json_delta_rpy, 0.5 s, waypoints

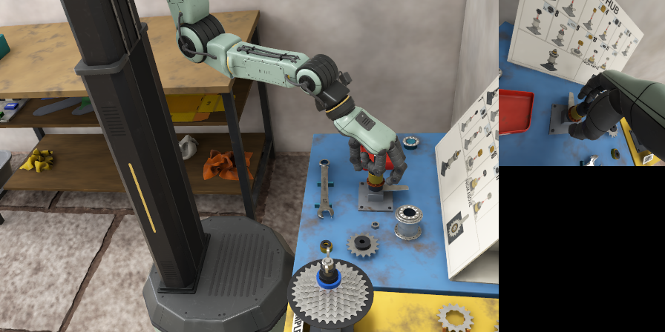R 542 -257 903, 1 -1 -100, 87 -49 1, 63, tips 20 15 148, 31 97 150, 8 97 150, -14 48 80. Base. Camera 491 -1179 1679, -20 76 -62, 98 14 -14

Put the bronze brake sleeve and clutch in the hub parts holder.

{"arm": {"position": {"x": 0.0, "y": 0.0, "z": -0.8}, "rotation": {"roll": -0.1, "pitch": -0.1, "yaw": 0.0}, "grip": 0.40, "thumb": {"thumb_x": -0.4, "thumb_y": 10.4, "thumb_z": 0.0}, "index": {"index_x": 0.0, "index_y": -10.2, "index_z": 0.0}, "middle": {"middle_x": 0.5, "middle_y": -9.6, "middle_z": 0.0}, "ring": {"ring_x": 0.0, "ring_y": 0.5, "ring_z": 0.0}}, "base": {"forward": -0.1, "left": 0.0, "turn_left": 0.0}}
